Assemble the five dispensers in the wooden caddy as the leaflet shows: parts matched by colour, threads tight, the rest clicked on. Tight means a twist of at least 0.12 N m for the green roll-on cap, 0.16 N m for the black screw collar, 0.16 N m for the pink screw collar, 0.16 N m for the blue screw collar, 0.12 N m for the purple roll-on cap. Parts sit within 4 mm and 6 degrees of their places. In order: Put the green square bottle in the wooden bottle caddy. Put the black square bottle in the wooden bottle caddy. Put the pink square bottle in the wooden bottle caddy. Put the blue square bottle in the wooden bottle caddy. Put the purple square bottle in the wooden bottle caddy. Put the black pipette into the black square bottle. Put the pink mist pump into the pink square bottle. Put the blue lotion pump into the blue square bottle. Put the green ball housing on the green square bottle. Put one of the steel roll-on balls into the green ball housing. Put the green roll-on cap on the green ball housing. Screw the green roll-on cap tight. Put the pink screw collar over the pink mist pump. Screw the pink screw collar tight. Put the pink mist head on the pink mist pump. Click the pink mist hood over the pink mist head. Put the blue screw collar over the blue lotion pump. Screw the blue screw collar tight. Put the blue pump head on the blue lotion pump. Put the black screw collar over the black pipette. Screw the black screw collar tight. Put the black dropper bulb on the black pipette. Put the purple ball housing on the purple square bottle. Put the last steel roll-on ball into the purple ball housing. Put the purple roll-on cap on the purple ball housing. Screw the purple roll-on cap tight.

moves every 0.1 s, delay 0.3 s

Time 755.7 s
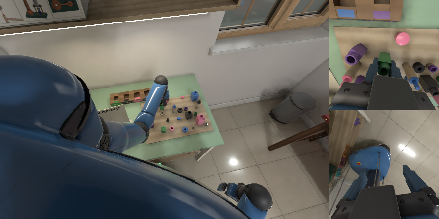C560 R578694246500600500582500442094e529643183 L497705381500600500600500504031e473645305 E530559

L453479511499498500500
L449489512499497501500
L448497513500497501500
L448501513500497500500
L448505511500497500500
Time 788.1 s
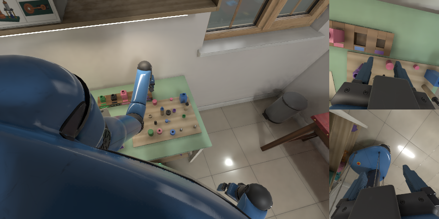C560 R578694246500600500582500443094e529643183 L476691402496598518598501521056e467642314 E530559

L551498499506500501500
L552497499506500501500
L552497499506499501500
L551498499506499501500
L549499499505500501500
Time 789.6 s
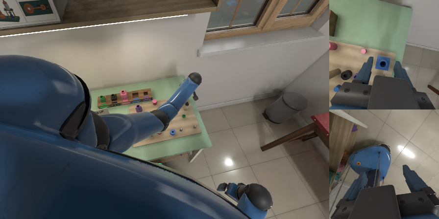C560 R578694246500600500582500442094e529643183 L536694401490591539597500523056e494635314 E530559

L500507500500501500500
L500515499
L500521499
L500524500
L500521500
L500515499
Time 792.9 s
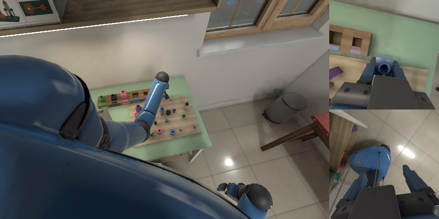C560 R578694246500600500582500442094e529643183 L491696405492591540598500521044e472645306 E530559

L450497504
L452499504
L456501504
L467506503
L478509502
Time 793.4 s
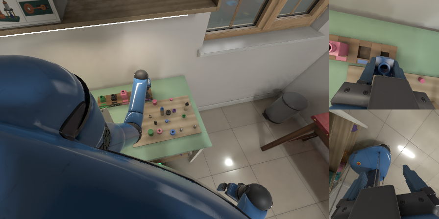C560 R578694246500600500582500442094e529643183 L460694408492591540598500520044e462646305 E530559

L489508501
L496505500500501500500
hold
hold
L500500500
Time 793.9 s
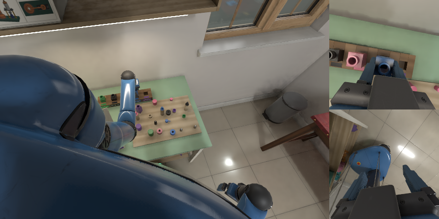C560 R578694246500600500582500442094e529643183 L447698409492591540598500520044e459646306 E530559

L500500500
hold
L500501500501499500500
L500504499
L500506499
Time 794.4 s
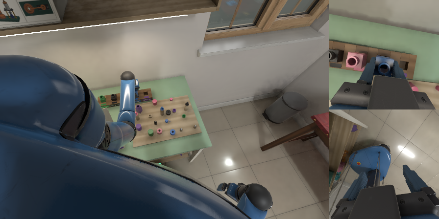C560 R578694246500600500582500443094e529643183 L447699409492592539598500520044e458646306 E530559

L500505500
L500505500
L500505500
L500505499
L500505499
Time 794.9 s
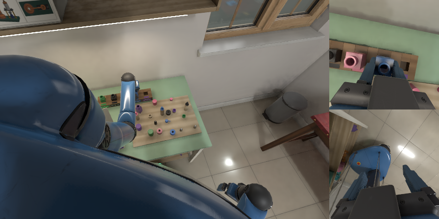C560 R578694246500600500582500443094e529643183 L447701409492591540598500520044e459646306 E530559

L500505500
L500505500
L500505500
L500505500
L500505500
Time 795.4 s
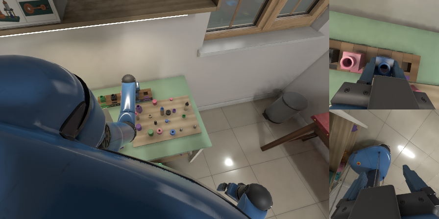C560 R578694246500600500582500443094e529643183 L447704409492591540598500520044e459646306 E530559

L500503500
hold
hold
L500502499500500500514
L500502499500500500510
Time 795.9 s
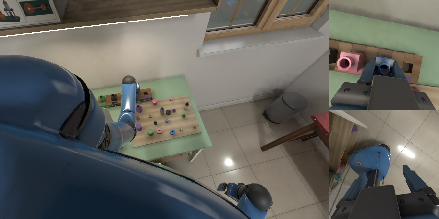C560 R578694246500600500582500442094e529643183 L447706409492591540598500520044e458646306 E530559

hold
hold
hold
hold
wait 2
L500492500
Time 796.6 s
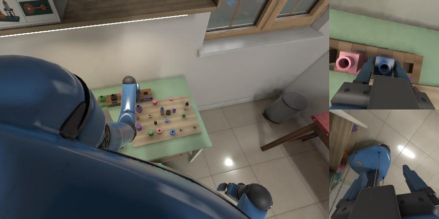C560 R578694246500600500582500443094e529643183 L447707409492591540598500520054e459646306 E530559

L501484500
L502481495498503501500
L504482487497507501500
L508487477495513501500
L511493468492519502500
L512495466491523502500
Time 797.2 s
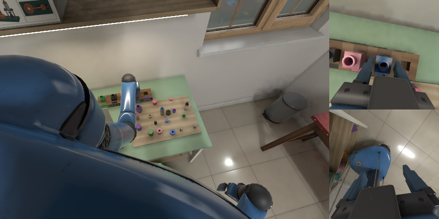C560 R578694246500600500582500442094e529643183 L447701408492592539598501519054e459646305 E530559

L511496467492524501489
L511498467492523500500
L511499467493522499500
L509500471495518499500
L507501478496513499500
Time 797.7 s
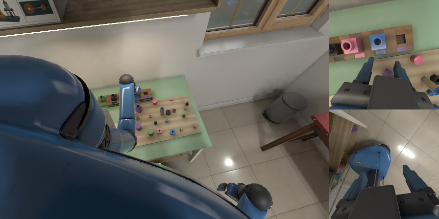C560 R578694246500600500582500443094e529643183 L453696392501596529598504483054e459649296 E530559

L505502487498508500500
L502503494499503500500
L501502498
L500501499
hold
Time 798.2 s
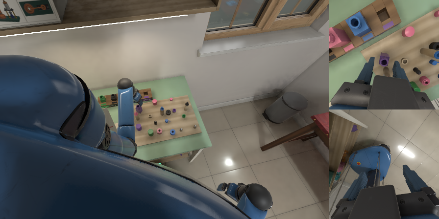C560 R578694246500600500582500443094e529643183 L457697378509598519589501454043e460651289 E530559

hold
hold
hold
L500507500500502500500
L500516499500503499500
L500522498
